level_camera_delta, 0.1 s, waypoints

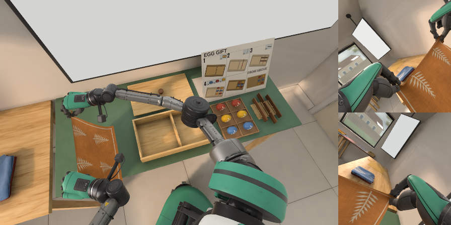R -411 664 333, -55 83 -7, -82 -56 -10, 0, tips 14 36 125, 24 47 125, 9 50 127, -10 43 56, -22 42 51. L -333 666 75, -55 83 10, 82 56 -14, 0, tips 14 -38 125, 25 -48 125, 7 -50 127, -10 -43 56, -22 -42 51. Base. Camera 909, 1 89 46, 100 -1 0

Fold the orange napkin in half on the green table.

R488514497501500498500t502516494i498494497m497491495r500500500l501499500 L487514496503499507501t502485496i497507498m499509495r500500500l501501501 B500500500
